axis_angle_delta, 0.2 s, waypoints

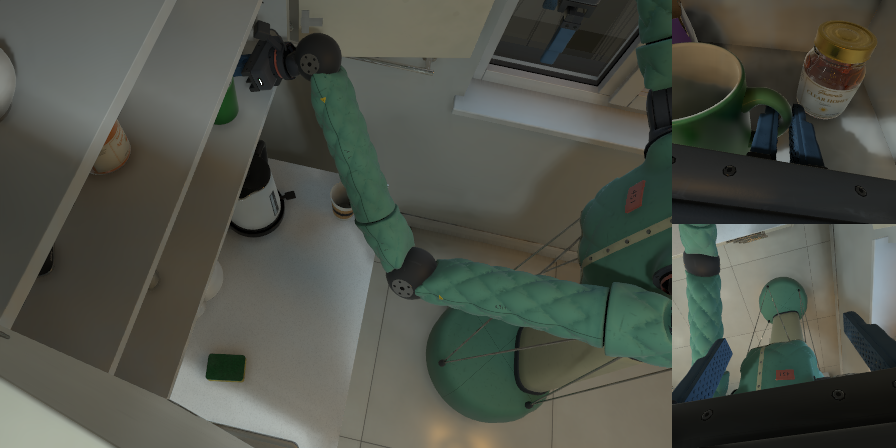R 475 -118 794, 0 0 -100, 0 -100 0, 110. L 1034 -97 562, 92 -1 -39, -6 -99 -12, 12. Camera 713 565 1353, 3 -43 -90, -98 -21 7

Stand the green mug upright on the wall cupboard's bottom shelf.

right position: 0.0 0.0 0.0; rotation: -0.63 -0.70 -0.34 0.1
left position: 0.0 0.1 -0.5; rotation: 0.85 0.53 -0.01 0.3; gripper: 0.0
